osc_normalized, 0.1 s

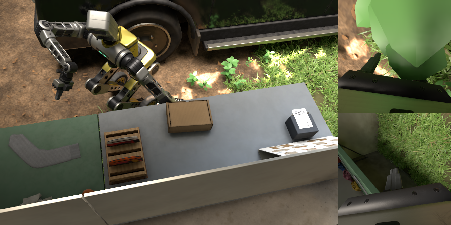R 492 26 734, 67 -1 -74, -74 1 -67, 0. L -222 427 136, -20 -12 -97, 98 0 -21, 75. Base. Camera 783 1051 2146, -40 -30 -87, -66 75 5

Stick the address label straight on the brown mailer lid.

[0.001, -0.006, 0.001, 0.001, -0.001, -0.005, 0.99, -0.021, -0.016, -0.005, 0.001, 0.001, 0.021, -0.37, -0.015, 0.000, -0.022]
